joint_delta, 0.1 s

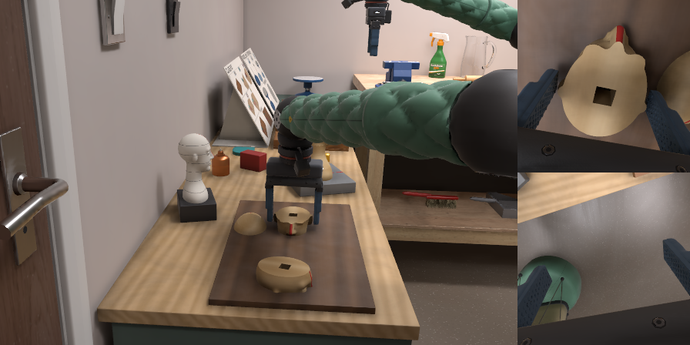R joints 145 72 -125 92 -74 107 -162, 676 -641 1095, 0 0 -100, 0 -100 0, 110. L joints 101 18 -106 84 102 -79 -27, 852 -52 796, 0 0 -100, 100 1 0, 85. Torso joints 457. Camera 785 937 1207, 13 -94 -30, -99 -15 1

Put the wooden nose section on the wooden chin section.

L500499500499501499500490
